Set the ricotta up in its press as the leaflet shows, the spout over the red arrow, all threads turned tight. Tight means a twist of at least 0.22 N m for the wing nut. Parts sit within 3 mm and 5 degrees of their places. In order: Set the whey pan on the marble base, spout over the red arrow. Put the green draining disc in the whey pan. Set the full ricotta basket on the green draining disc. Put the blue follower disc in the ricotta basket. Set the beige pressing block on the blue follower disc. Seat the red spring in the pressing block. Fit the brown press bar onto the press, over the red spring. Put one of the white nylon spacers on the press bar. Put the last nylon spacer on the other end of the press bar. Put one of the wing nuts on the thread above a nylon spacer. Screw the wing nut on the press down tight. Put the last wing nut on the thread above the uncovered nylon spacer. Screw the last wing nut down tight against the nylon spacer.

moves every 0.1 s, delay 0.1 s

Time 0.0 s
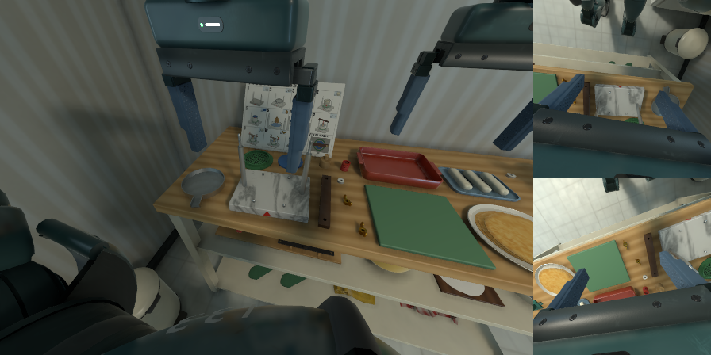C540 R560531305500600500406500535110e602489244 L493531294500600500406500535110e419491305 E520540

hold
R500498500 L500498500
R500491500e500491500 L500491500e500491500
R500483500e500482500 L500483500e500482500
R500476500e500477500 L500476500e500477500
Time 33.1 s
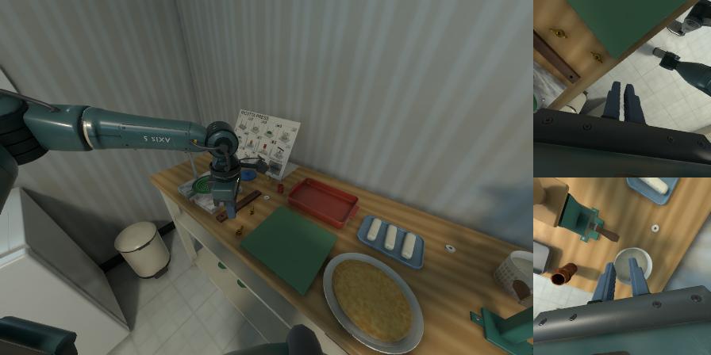C534 R665582295480597517509485598022e633536225 L477593336500600500498500400008e408522309 E510534

R523547491499516504500
R512545496499510503500
R504536499e501510504
R501521500
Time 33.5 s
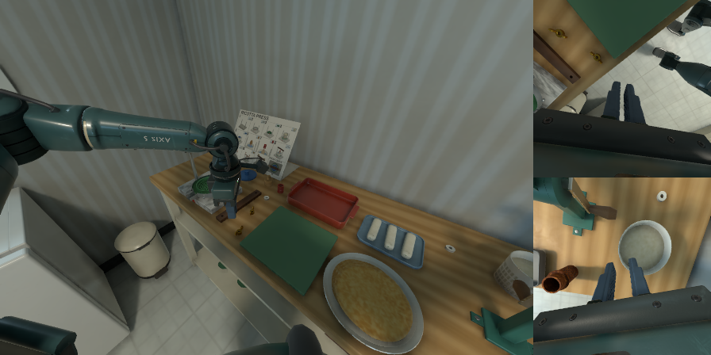C534 R673600291478596519528487595022e633540227 L477593336500600501498501400008e408522309 E510534

hold
hold
hold
hold
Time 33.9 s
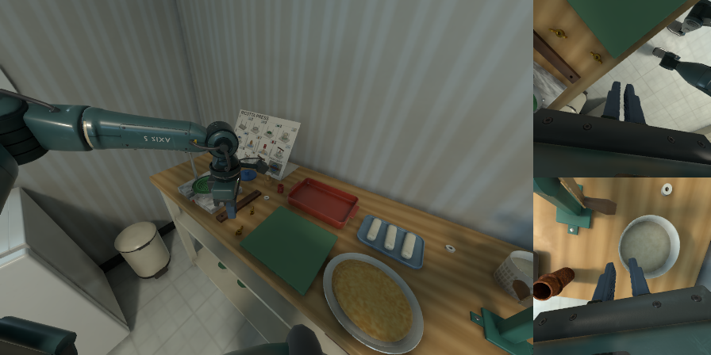C534 R674604291478596519527487595022e634541227 L477593336500600501498501400008e408522309 E510534

R498510500
R497520500
R497524501
R497521502
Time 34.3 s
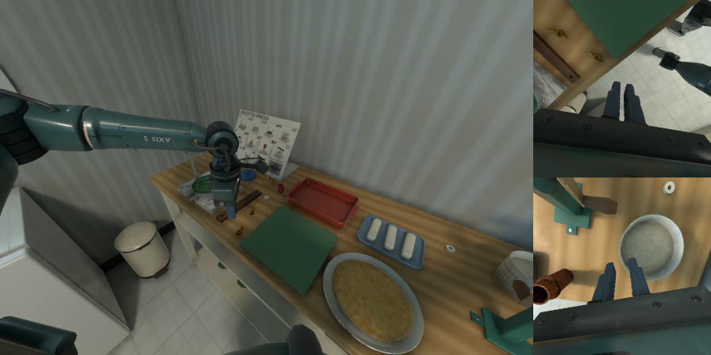C534 R673609291479596519527487595022e634542228 L477593336500600500498500400008e408522309 E510534

R497517502
R497515502
R497514503500501500500
R497513503
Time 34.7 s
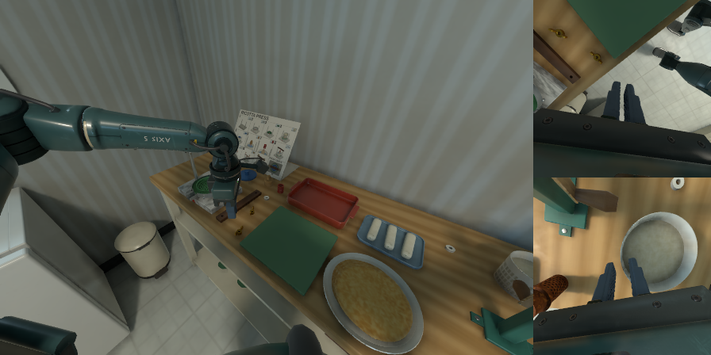C534 R672616292479596519527487595022e634543229 L477593336500600500498500400008e408522309 E510534

R497508502
R499503501
hold
hold
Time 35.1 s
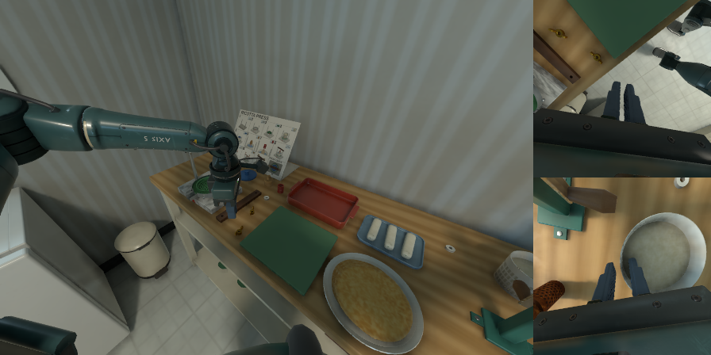C534 R671619293479596519528487595022e633544230 L477593336500600500498500400008e408522309 E510534

R500500500500500500478
hold
hold
hold
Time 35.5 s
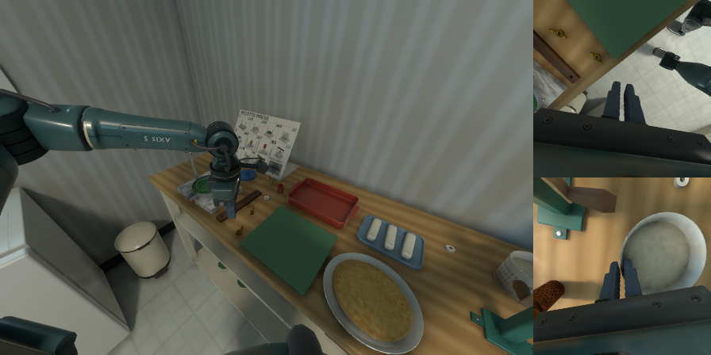C534 R671619293479596519528487595004e633544230 L477593336500600500498500400008e408522309 E510534

hold
hold
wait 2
R501490500
R501479500
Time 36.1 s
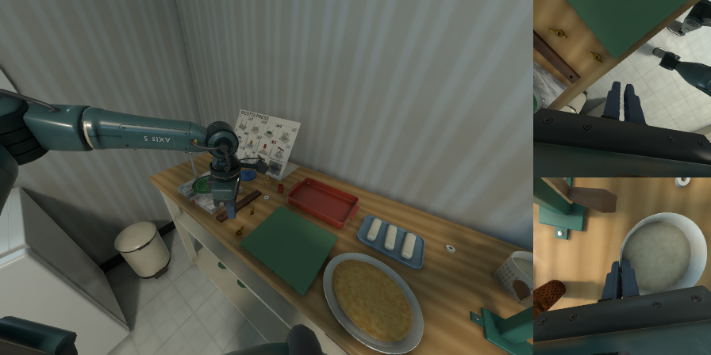C534 R671619293479596518528488595004e633544230 L477593336500600500498500400008e408522309 E510534

R500465502
R499455500
R500451500
R501451500
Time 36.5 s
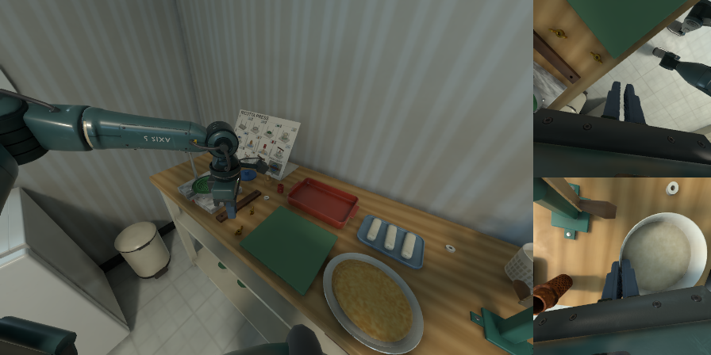C534 R671605292479596518528488595004e634541226 L477593336500600500498500400008e408522308 E510534

R500452500501499500500
R499452500
R499453500
R499453501502499499500
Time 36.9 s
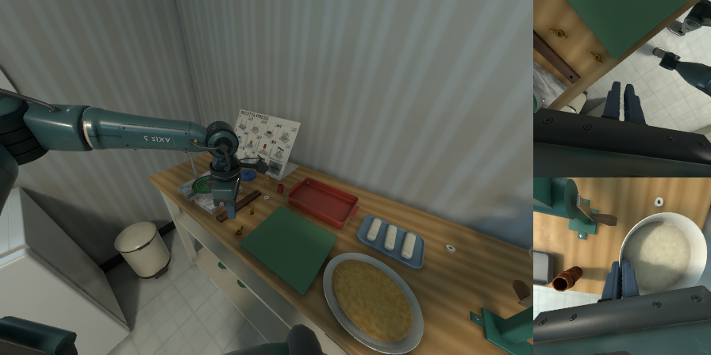C534 R671585292478596518528489595004e633538227 L477593336500600500498500400008e408522308 E510534

R495454503501494499500e497484507
R488457506501488498500
R477468513501484498500
R468483518500483498500
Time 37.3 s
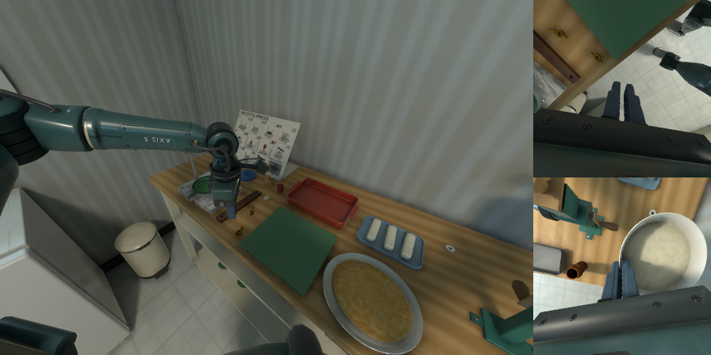C534 R668568294478596515517488598004e632532230 L477593336500600500498500400008e408522309 E510534

R463499520500482499500
R463509521501483500500
R464515520501483500500
R464517520501483500500
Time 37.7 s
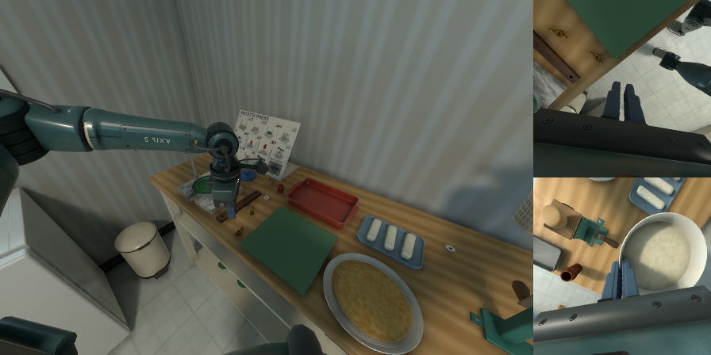C534 R653569303476597509492489599004e632532234 L477593336500600500498500400008e408522309 E510534

R463518520501483500500
R464517520501483501500e497497513
R464517520501483501500e496496515
R464516520501483501500e495497517
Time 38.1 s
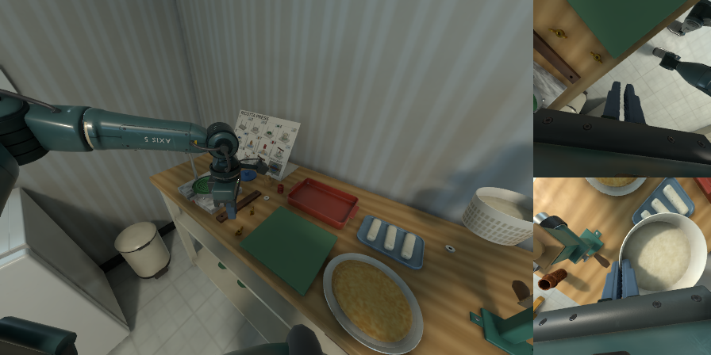C534 R638577311474597502467490594004e631532240 L477593336500600500498500400008e408522309 E510534

R464517520501483501500
R465516519501484502500
R469514517501486502500
R475511514501488502500
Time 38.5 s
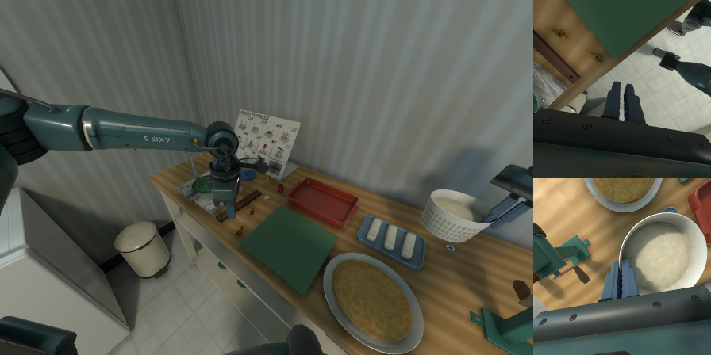C534 R623585320473596495446489583004e628531249 L477593336500600500498500400008e408521308 E510534

R486505508
R495500503501498501500
hold
R501497499502500501500
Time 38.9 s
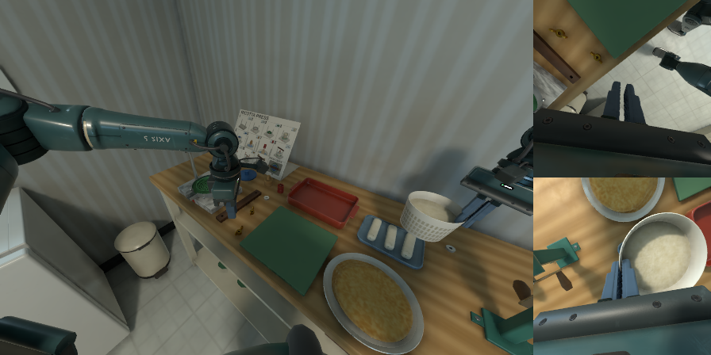C534 R618587323473596493439489578004e627532252 L477593336500600500498500400008e408521308 E510534

hold
R500498500
B500501501
B503504507
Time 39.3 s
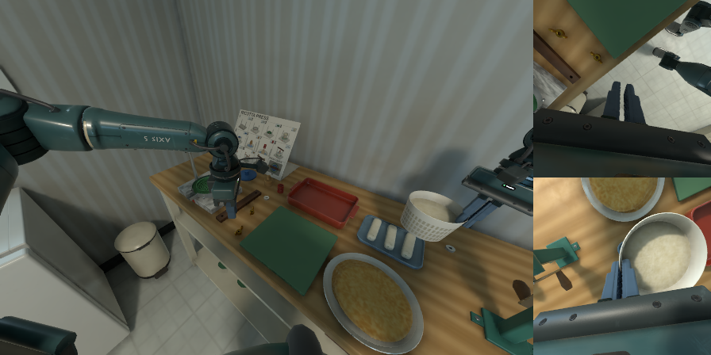C534 R618587323473596494439488578004e627532251 L477593336500600500498500400008e408522308 E510534

R499497500501500501500 B509511518
B516520531
B521528542
B524532549
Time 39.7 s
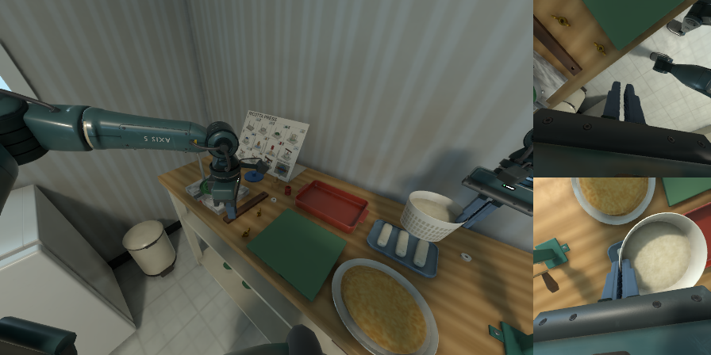C534 R618587323472596494439487578004e625532255 L477593336500600501498501400008e405522309 E510534

R499498500501500501500 B525533551
B523532549
B520528543
B516521533
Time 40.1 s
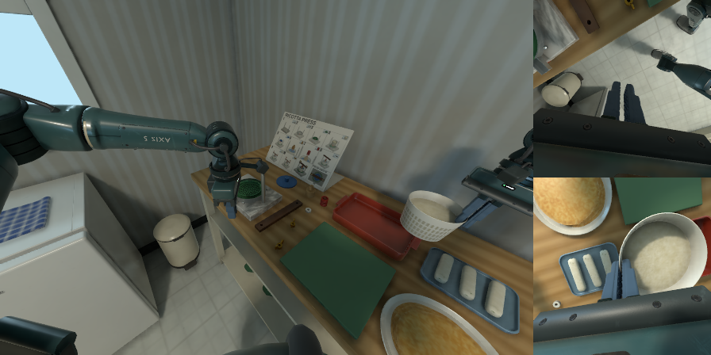C534 R618588322472596494439487578004e626532254 L477593336500600500498500400008e406522308 E510534

B510513520
B505506510
B508506513
B518513528
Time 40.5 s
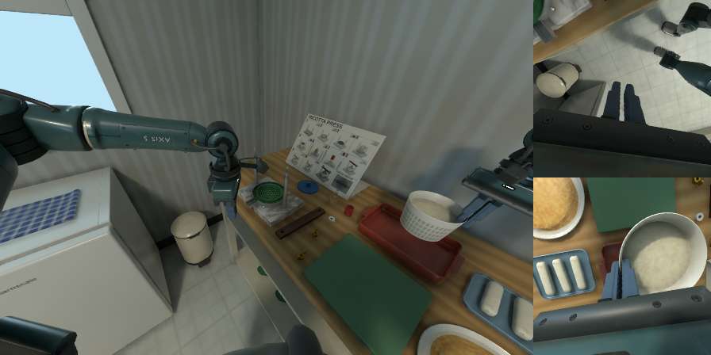C534 R618587322472596494439487578004e627532252 L477593336500600500498500400008e407522309 E510534

B529523546
B537530558
B539532561
B536530557
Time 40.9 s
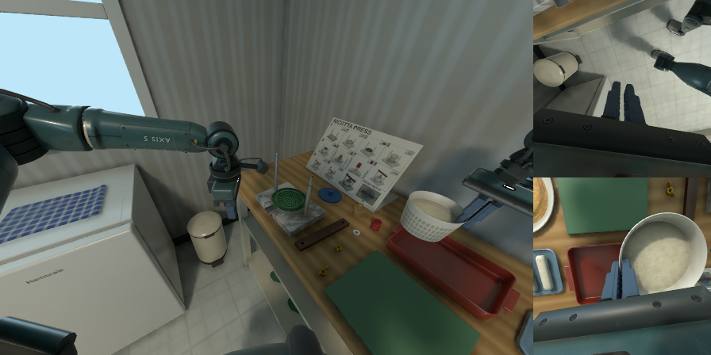C534 R618587322472596494439487578004e626532256 L477593336500600500498500400008e405521308 E510534

B529524545
B518515529
hold
hold
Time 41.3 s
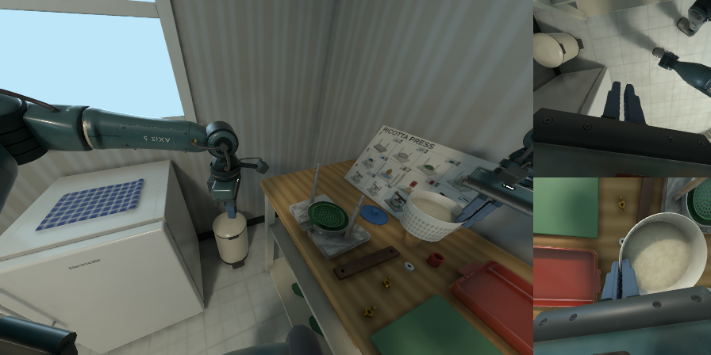C535 R618587322472596493439488578004e628532250 L477593336500600500498500400008e409521307 E510534

hold
hold
hold
hold
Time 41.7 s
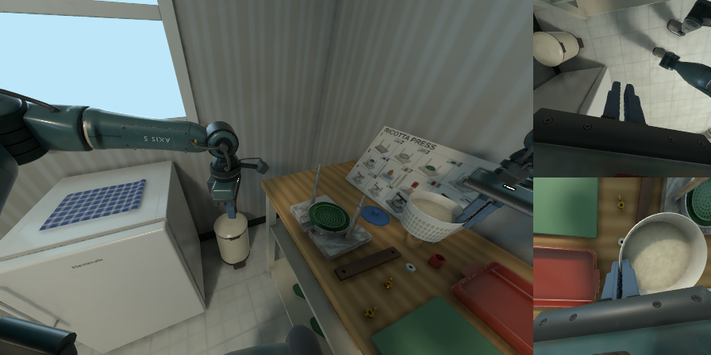C534 R618588322472596494439487578004e628532251 L477593336500600500498500400008e408522308 E510534

hold
hold
hold
R493500511501498501500
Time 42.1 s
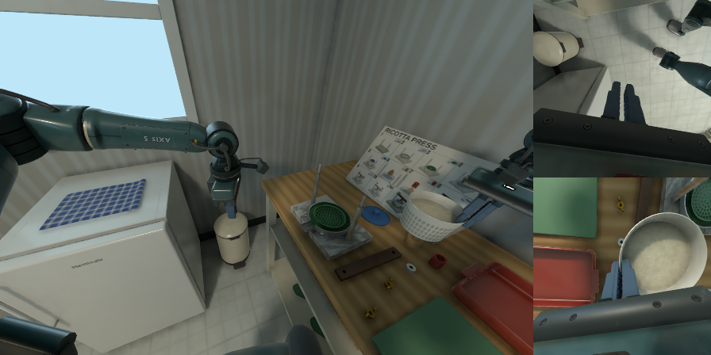C534 R618587322472596494439487578004e628532251 L477593336500600500498500400008e408522308 E510534

R487503523501497501500
R481505533501496500500
R480506536501495500500
R477506537501495501500
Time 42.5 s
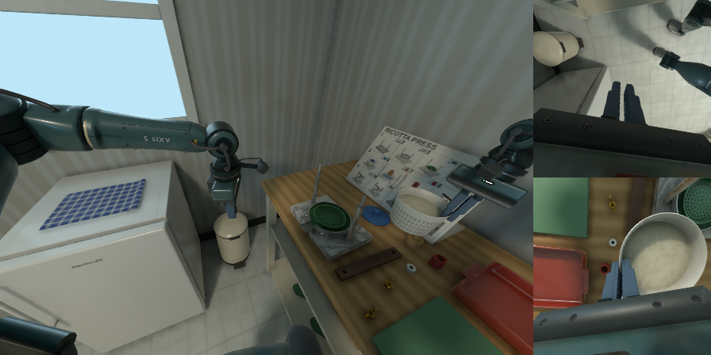C534 R613590332473596493436487575004e621532264 L477593336500600500498500400008e408521308 E510534

R475506535501495501500
R472506531501495500500
R469507527501495500500
R465507522501495501500
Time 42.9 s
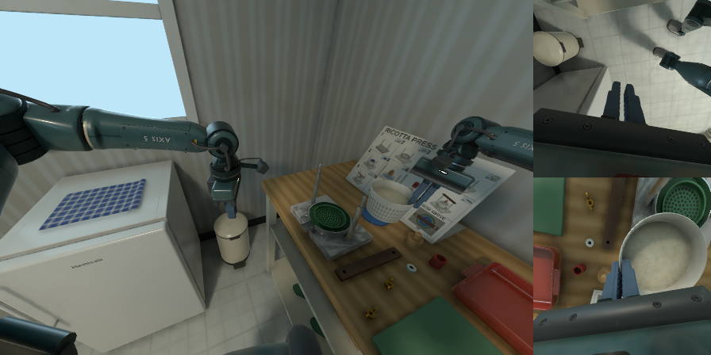C534 R602593346473596490430488570004e610535278 L477593336500600500498500400008e408521308 E510534

R462507517501495501500
R459506512501495501500
R458506507501495501500e486499512
R458506503501495501500e488498510
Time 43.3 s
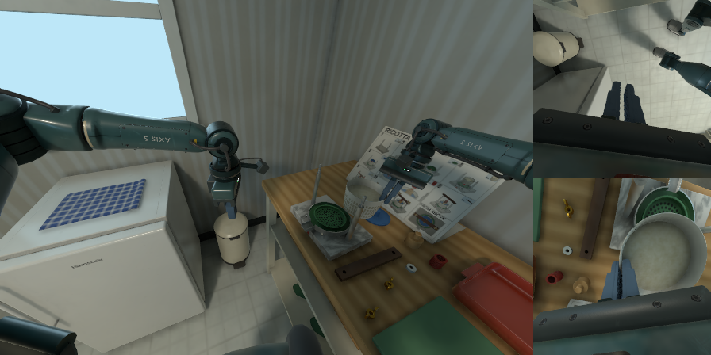C534 R586597353474596489425487565004e602536285 L477593336500600500498500400008e408522308 E510534

R459505501501495501500e489498509
R463504500501495501500
R469503500501496501500
R482502500
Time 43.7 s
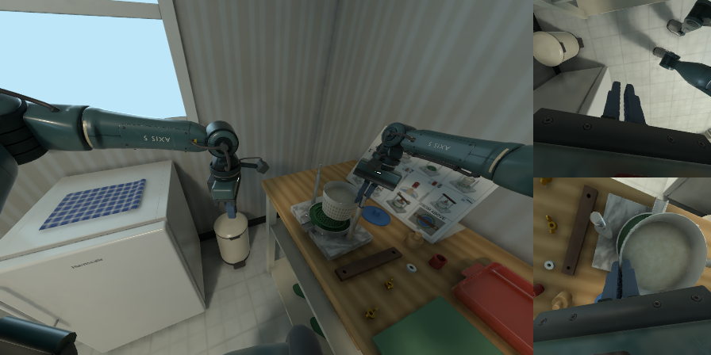C534 R570600354475596487421487559004e598536288 L477593336500600500498500400008e408522308 E510534

hold
hold
hold
hold
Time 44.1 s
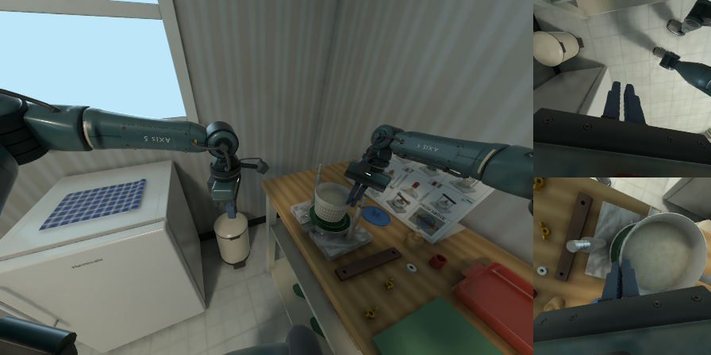C534 R567601354475596487420487559004e597536289 L477593336500600500498500400008e408522308 E510534

hold
hold
R503503501499500501500
R506508501498500501500
R504510501498500501500
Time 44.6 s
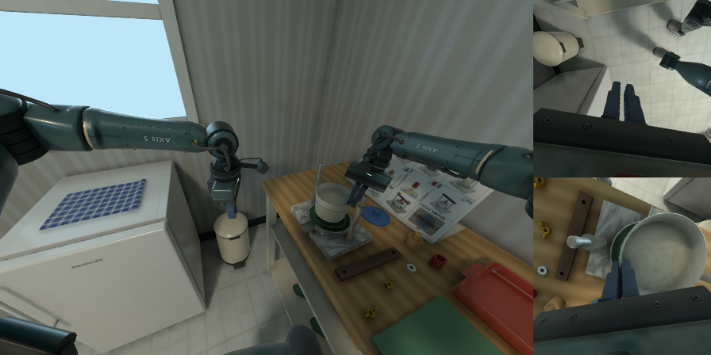C534 R568603354475596485420489559004e596538290 L477593336500600500498500400008e408522308 E510534

R501508501
R500505500
R500505500
R500506500
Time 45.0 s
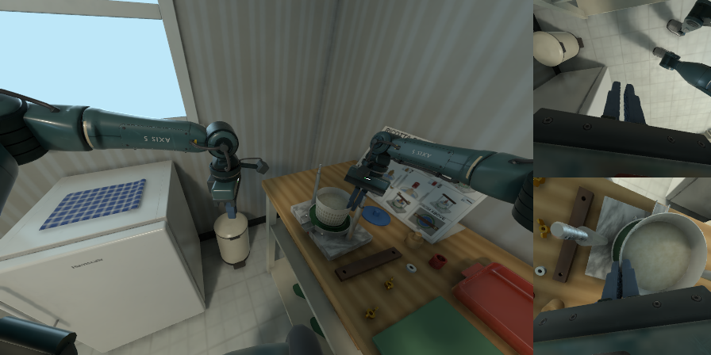C534 R569606354475596484420489559004e595540290 L477593336500600500498500400008e408522308 E510534

R500507500
R500504500
hold
hold
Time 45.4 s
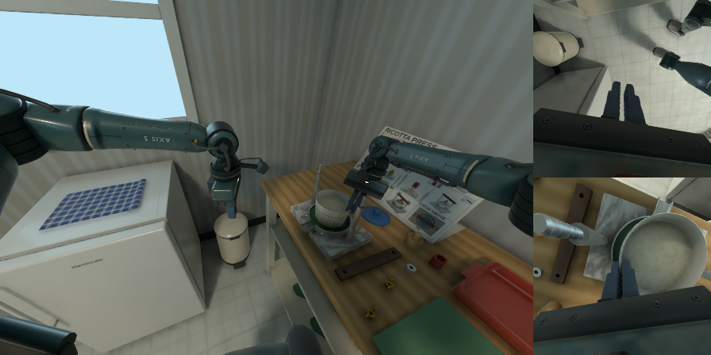C534 R569609354475596484420489559004e595541290 L477593336500600500498500400008e408522308 E510534

hold
R499499500500500500510
hold
hold
hold
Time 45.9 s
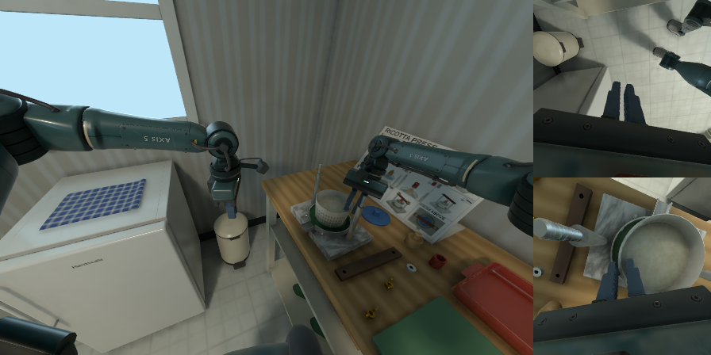C534 R568608355475596484420489559014e595541291 L477593336500600501498501400008e408522309 E510534

hold
hold
R500484499
R502470499500501500500
R509472502501509500500
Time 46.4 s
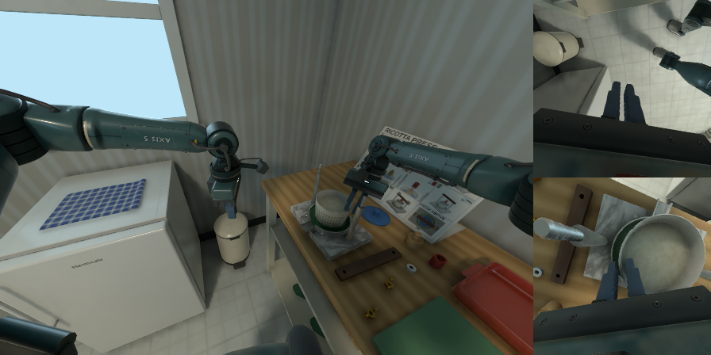C534 R568604354475596484420489559014e596538290 L477593336500600500498500400008e408522308 E510534

R517487504502518500526
R523501506503527501500
R526510507504532502500
R526514508504534503500
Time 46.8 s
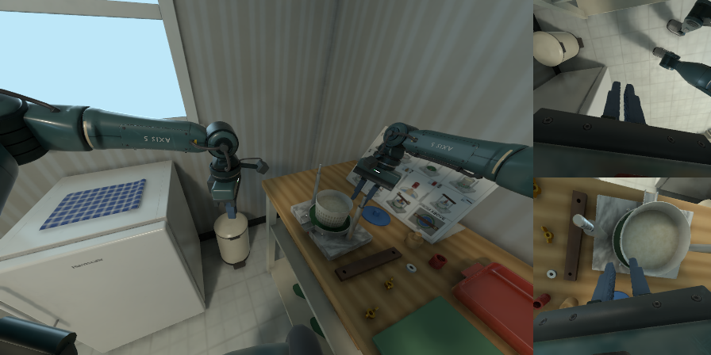C534 R576600356472596495441486579031e604537284 L477593336500600500498500400008e408522309 E510534

R525514508504534504500e521502483
R525514508503533506500
R526514508503533508500
R526515507503533509500
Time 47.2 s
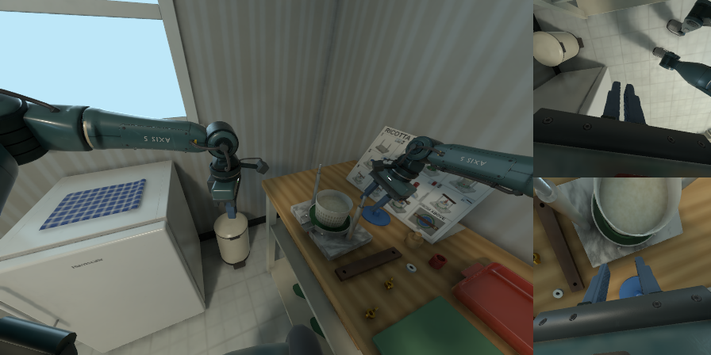C534 R587606359468593515485479597040e612539277 L477593336500600500498500400008e408522309 E510534

R526515507503533510500
R526514507502532512500
R525514508502531514500
R526514508502530515500
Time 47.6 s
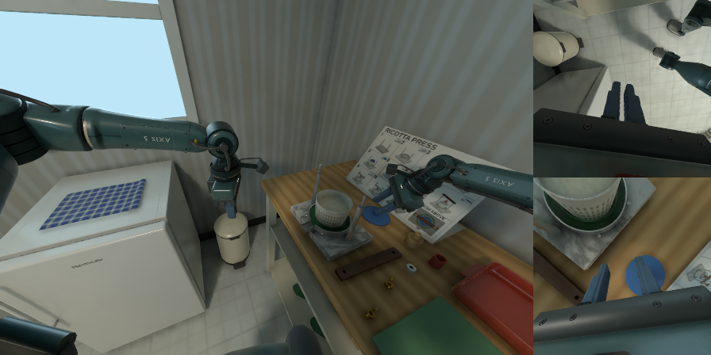C534 R598612362466587535534477591040e618544270 L477593336500600500498500400008e408522309 E510534

R526514508502530517500
R526513507502529518500
R525513507502527518500
R522511506502523516500
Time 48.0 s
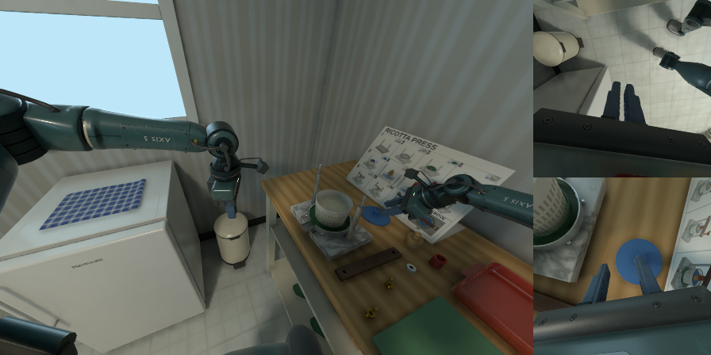C534 R608618365464577552573488567040e621551265 L477593336500600500498500400008e408522309 E510534

R517508505501518513500e502511496
R510504502501510508500e501504498
hold
R500500500
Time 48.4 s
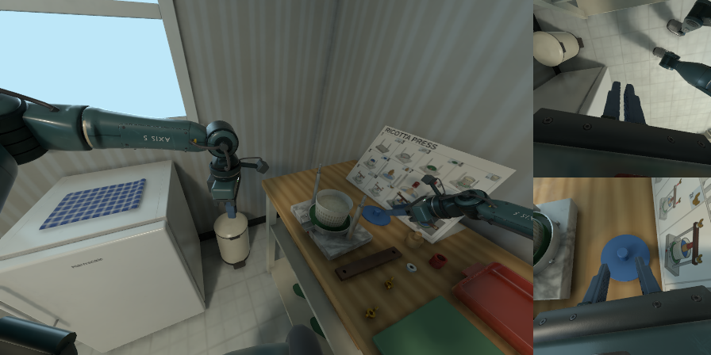C534 R614621366465571562587500549040e622554264 L477593336500600501498501400008e408521309 E510534

hold
hold
hold
R497507506
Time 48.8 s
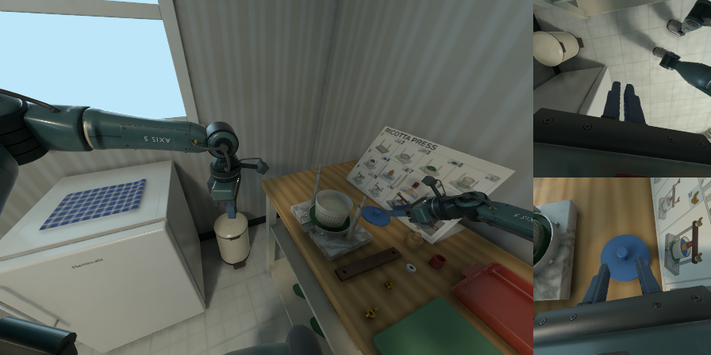C534 R614621366465571562587500549040e622554264 L477593336500600500498500400008e408522309 E510534

R494515511
R493517513
R495514511
R495511510
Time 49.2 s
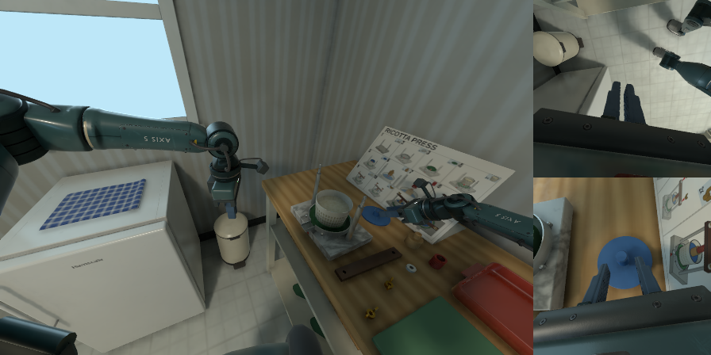C534 R612627371465571562587500550040e617559270 L477593336500600500498500400008e408522309 E510534

R494511509
R494510509
R495510508
R498506505
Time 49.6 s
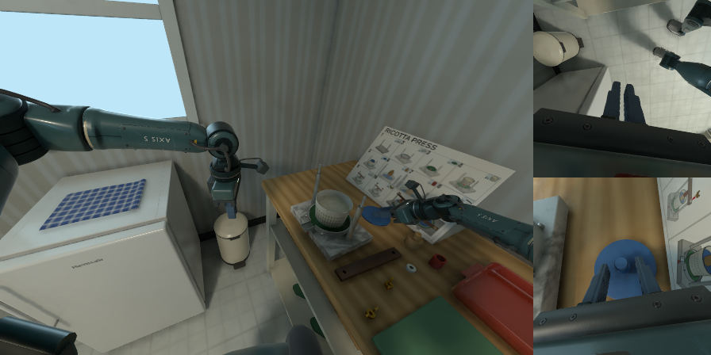C534 R610631375465571561587500550040e612562274 L477593336500600501498501400008e408522309 E510534

hold
hold
hold
R500500500500500500460
hold
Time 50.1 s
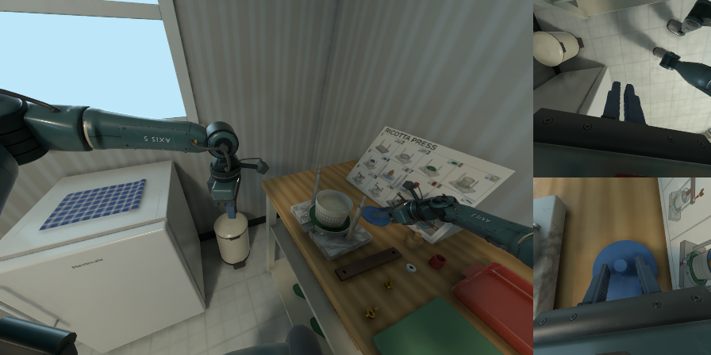C534 R610632375465571562587500550040e611563275 L477593336500600500498500400008e408522309 E510534

hold
hold
hold
hold
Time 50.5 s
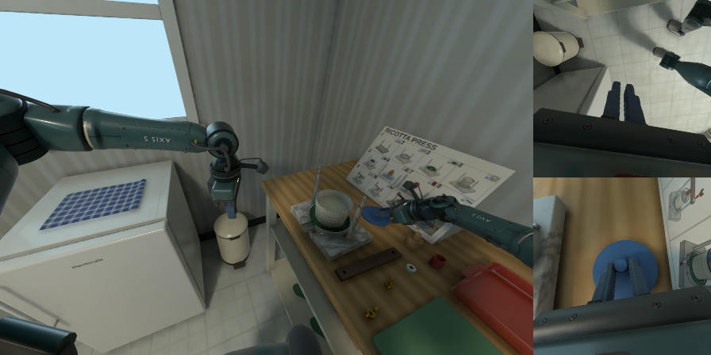C534 R610632375465571562587500550021e611563275 L477593336500600500498500400008e408522309 E510534

hold
hold
R499490500
R499479500
R501465500500498500500
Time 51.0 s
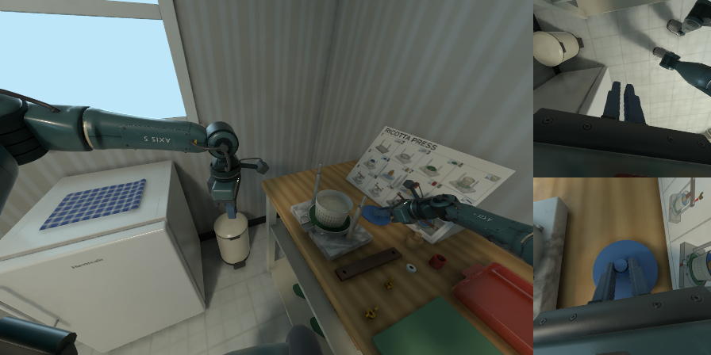C534 R609628375465571562587500549021e613560274 L477593336500600500498500400008e408522309 E510534

R500457499499495499500
R498452498498490498500
R495451496498485498500
R489452495498481498500
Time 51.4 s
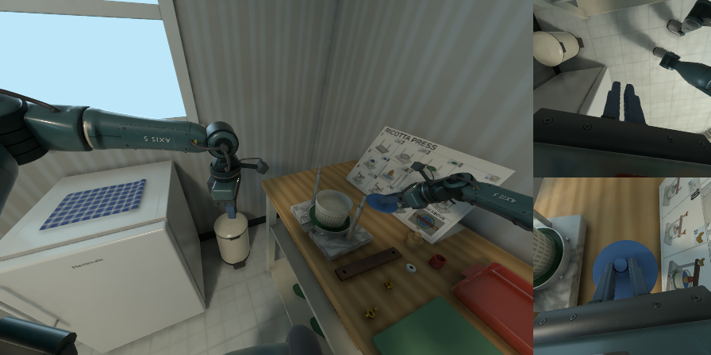C534 R609609374459573555580499561021e615550273 L477593336500600500498500400008e408522309 E510534

R480457494498481498500
R467467493499481499500
R459477491499481500500e495485506 Le501500500
R453488489499480500500
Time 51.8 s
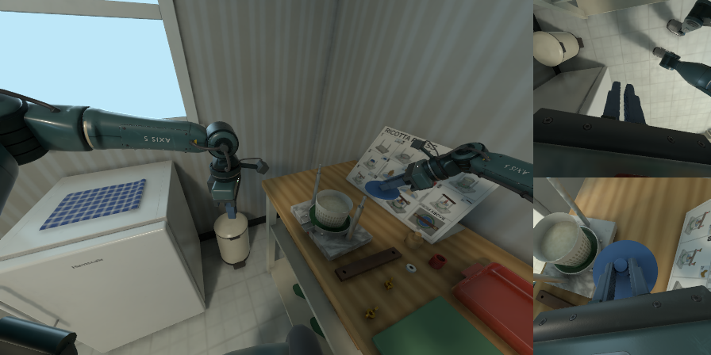C534 R597595372447574540560500580021e613543276 L477593336500600500498500400008e408522309 E510534

R450496489500481500500
R449501488500481501500
R450502488500481502500
R450502489501481503500
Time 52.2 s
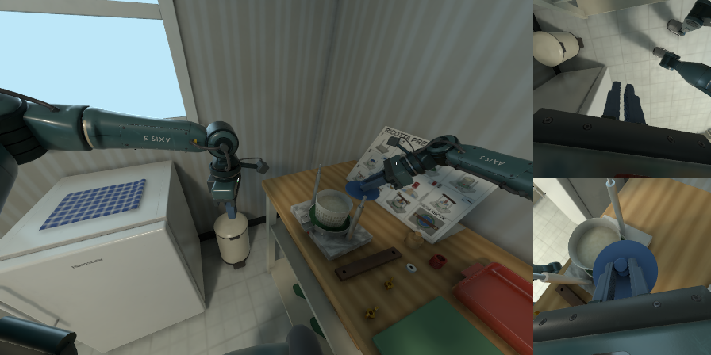C534 R576594367437574524536500593021e610543280 L477593336500600500498500400008e408521309 E510534

R452503489501482503500
R459503490501484503500
R468501492501488502500
R482500496500493501500
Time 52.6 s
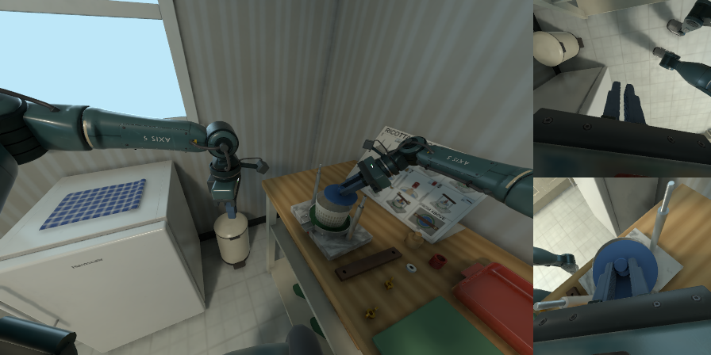C534 R558595363430571510514500599021e605545284 L477593336500600500498500400008e408521308 E510534

R494500499500498501500
hold
hold
hold
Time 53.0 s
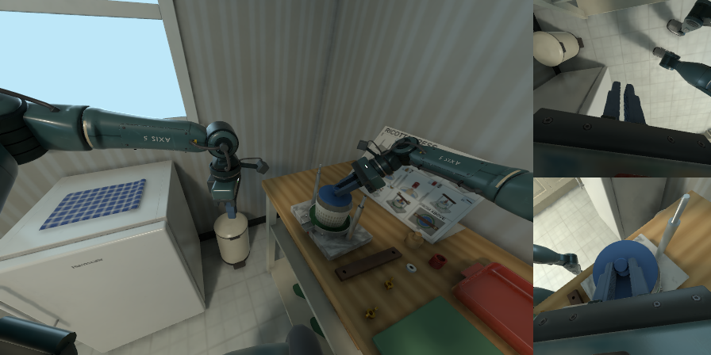C534 R556595363429570508512500599021e604545285 L477593336500600500498500400008e408521309 E510534

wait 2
R501505500
R502510501499500499500
R502512501
R501509500
